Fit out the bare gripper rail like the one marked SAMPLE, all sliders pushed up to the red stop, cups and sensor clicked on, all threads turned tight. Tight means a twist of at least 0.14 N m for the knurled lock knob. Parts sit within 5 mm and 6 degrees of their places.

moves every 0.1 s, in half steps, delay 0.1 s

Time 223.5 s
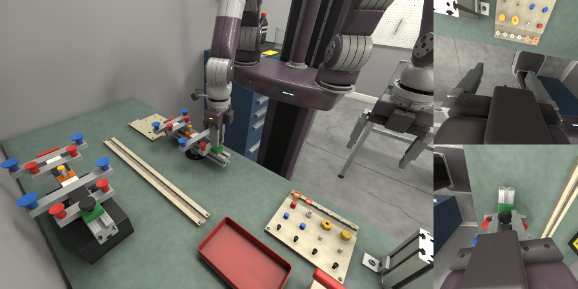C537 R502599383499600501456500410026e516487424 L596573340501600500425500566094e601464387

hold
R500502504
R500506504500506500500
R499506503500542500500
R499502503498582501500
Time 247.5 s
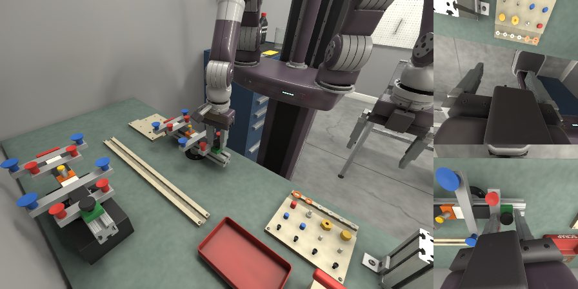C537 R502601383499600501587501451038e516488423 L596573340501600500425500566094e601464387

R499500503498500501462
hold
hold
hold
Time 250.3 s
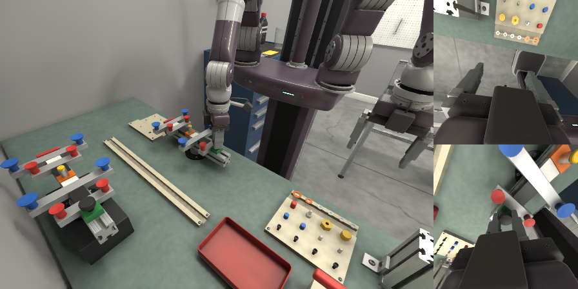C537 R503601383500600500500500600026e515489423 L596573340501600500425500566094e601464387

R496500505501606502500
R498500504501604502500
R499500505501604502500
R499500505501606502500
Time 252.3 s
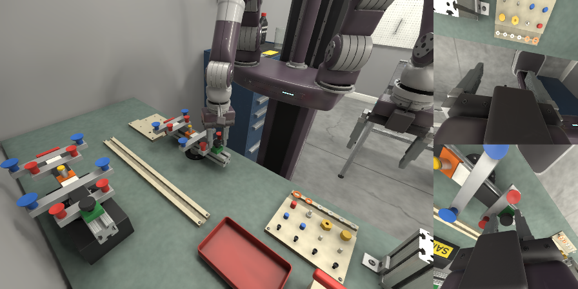C537 R502601383499600500589501545038e516489424 L596573340501600500425500566094e601464387

R499498503500390500500
R499498503500388500500
R499498503502388499500
R501498502502388499500
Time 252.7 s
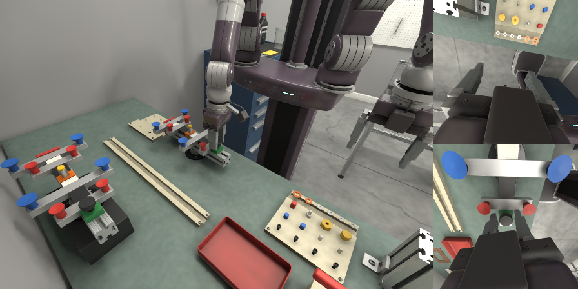C537 R502601383499600501528500596038e516488423 L596573340501600500425500566094e601464387

R501500502499390498500
R499498503499390498500
R499498503500390500500
R499498503500390500500
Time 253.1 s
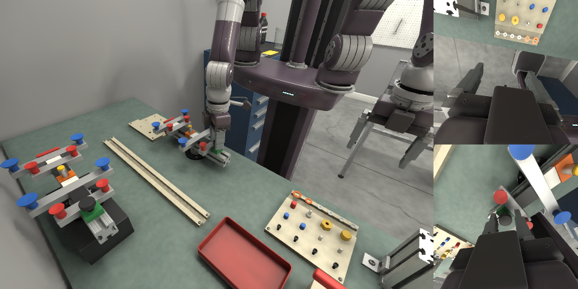C537 R502601383499600500450499586038e516488424 L596573340501600500425500566094e601464387

R501500502500388500500
R499498503500388500500
R499498503500388500500
R499498503500388500500
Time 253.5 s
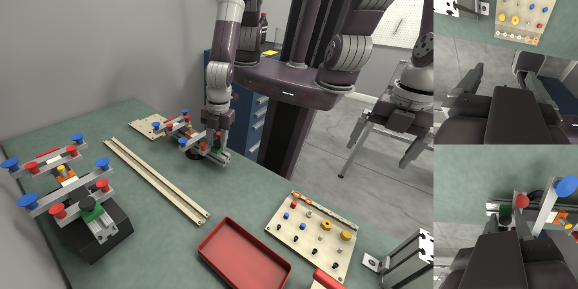C537 R502601383499600500402499521038e516488424 L596573340501600500425500566094e601464387

R501498502500390500500
R501498502500390500500
R499498503500390500500
R499500503500388500500
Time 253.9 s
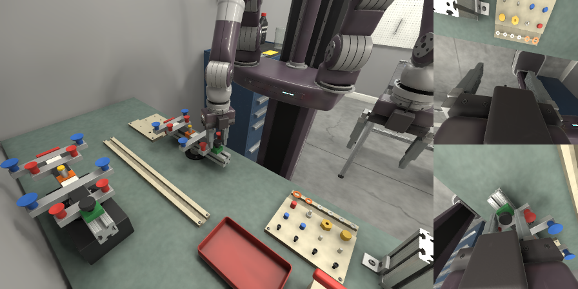C537 R502601383499600500417500444038e516488423 L596573340501600500425500566094e601464387

R499498503500388500500
R499498503500388500500
R499498503500390500500
R501498502500390500500
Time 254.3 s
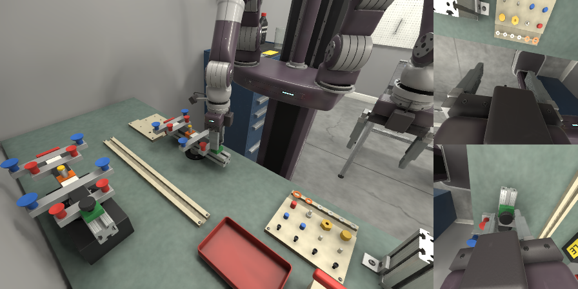C537 R502601383499600501485500401038e516489423 L596573340501600500425500566094e601464387

R501498502500388500500
R499498503500388500500
R499498503499390498500
R499498503499396498500
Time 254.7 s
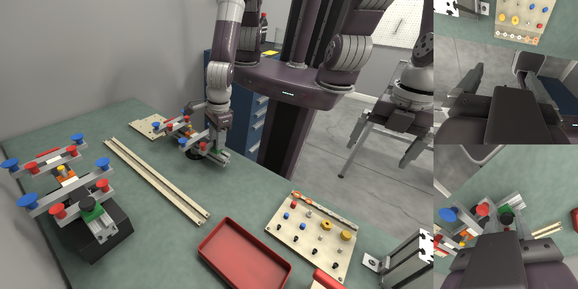C537 R502601383500600501562501422038e516489423 L596573340501600500425500566094e601464387

R499500503500434500500
hold
hold
hold
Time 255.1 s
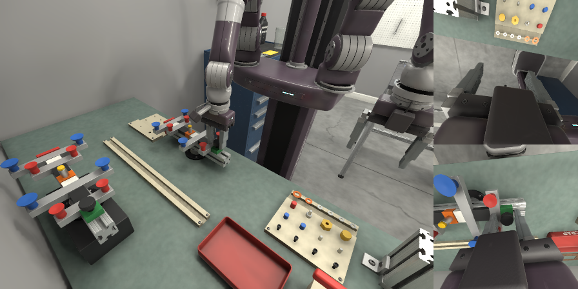C537 R502601383499600501582501443038e516489423 L596573340501600500425500566094e601464387

R499498503500500500485
hold
R499498503
hold
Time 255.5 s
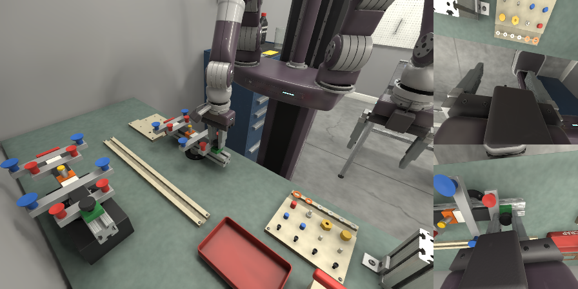C537 R502601383499600501582501443027e516489423 L596573340501600500425500566094e601464387

R498498504500524500495
R499498503500568500500
R499498503500602500500
R498498504498614501500
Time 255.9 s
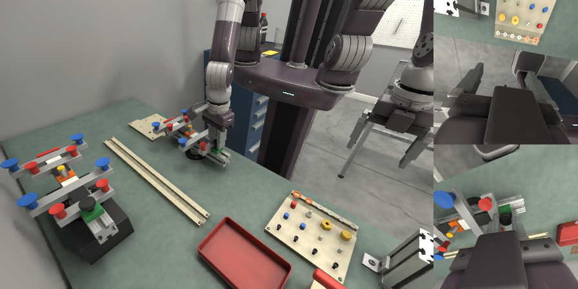C537 R503601383500600501551501414027e515489423 L596573340501600500425500566094e601464387

R498498504499612503500
R498498504501612502500
R498498504500612500500
R498498504500612500500
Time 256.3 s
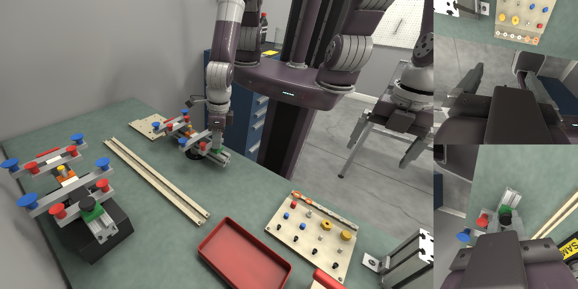C537 R503601383500600500471500404027e515489423 L596573340501600500425500566094e601464387

R498498504499612503500
R498498504499612503500
R498498504500612500500
R498498504500612500500
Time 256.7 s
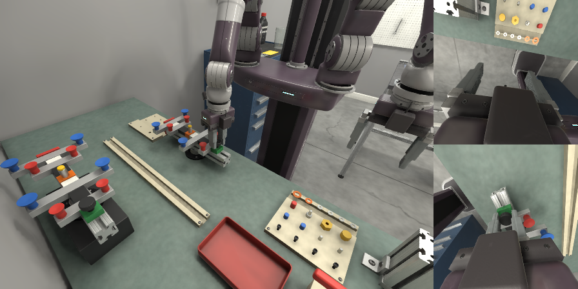C537 R503601383500600500410500456026e515489423 L596573340501600500425500566094e601464387

R498498504499612503500
R498498504499612503500
R497500502500612500500
R497500502500612500500
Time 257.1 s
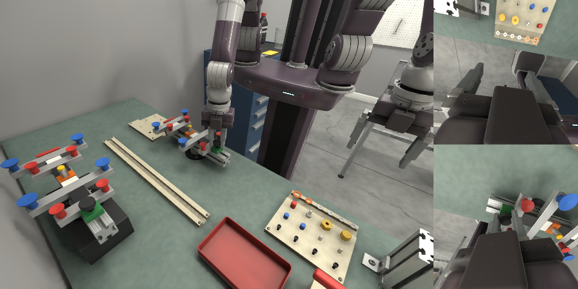C537 R503601383500600500407500537026e515489423 L596573340501600500425500566094e601464387

R497500502501612502500
R498498504499614503500
R496498505499614503500
R498498504500614500500
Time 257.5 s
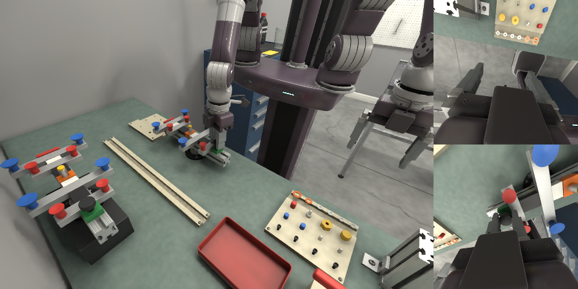C537 R503601383499600500464500593028e516489423 L596573340501600500425500566094e601464387

R498500504500590500500
R499500505500546500500
R500500504
hold
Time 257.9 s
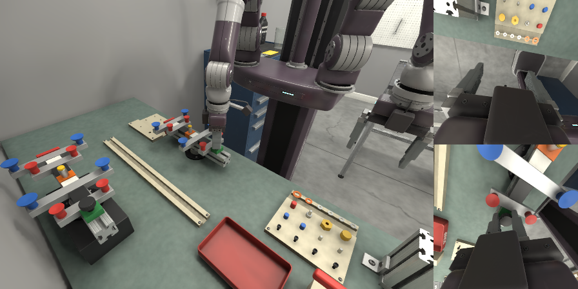C537 R502601383500600500503500600027e515489423 L596573340501600500425500566094e601464387

hold
R500498504500502500511
hold
hold
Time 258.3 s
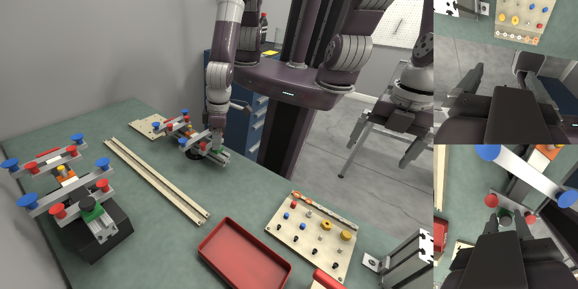C537 R502601383500600500504500600038e516489424 L596573340501600500425500566094e601464387

hold
R500492500
R499478503
R504454507
R511430514
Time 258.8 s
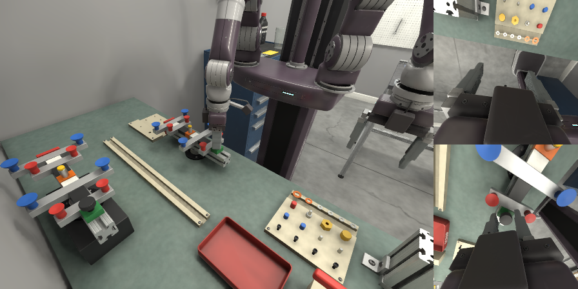C537 R502598383499600500504500600038e516485426 L596573340501600500425500566094e601464387

R521418527
R534420545
R542430552502500499540
R539444549502500499540
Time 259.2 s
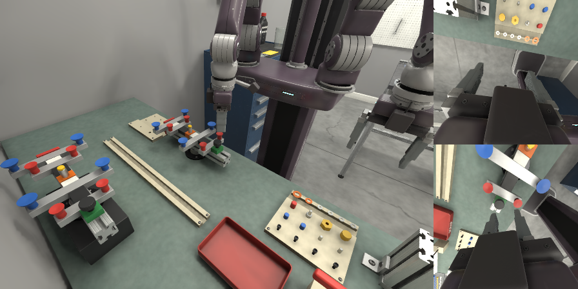C537 R507584388499600499504501600038e520476434 L596573340501600500425500566094e601464387

R530458538502500499540
R520472525502500499526
R511484514
hold
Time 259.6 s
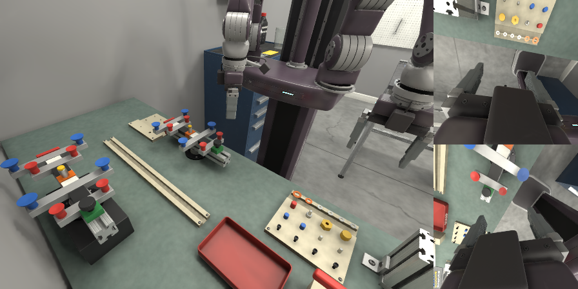C537 R513574396499600500504500600094e525468445 L596573340501600500425500566094e601465387

hold
hold
hold
hold
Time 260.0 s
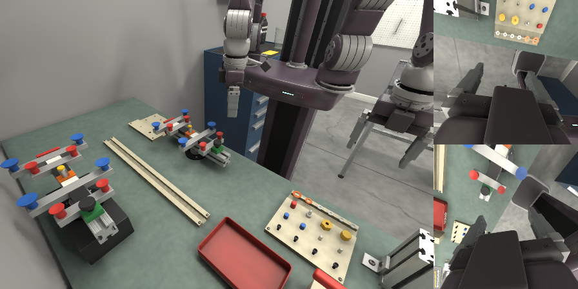C537 R514574396499600500504500600094e525468445 L596573340501600500425500566094e601465387

hold
hold
hold
hold
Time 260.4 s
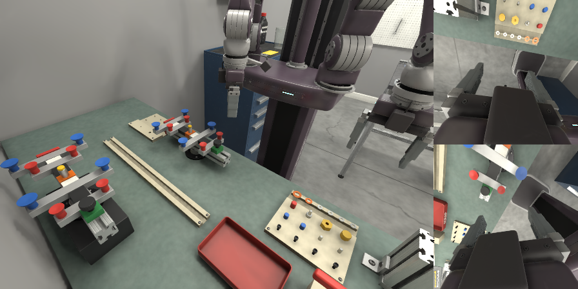C537 R514574396500600500504500600094e525468445 L596573340501600500425500566094e601465387

hold
hold
hold
hold
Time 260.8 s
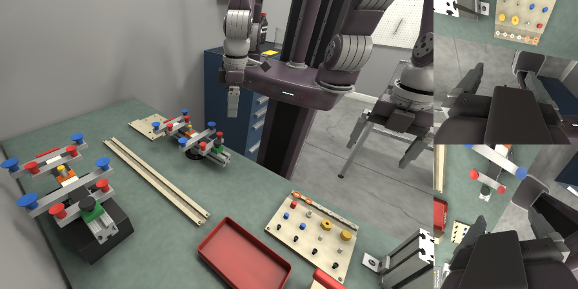C537 R514574396500600500504500600094e525468445 L596573340501600500425500566094e601465387

done
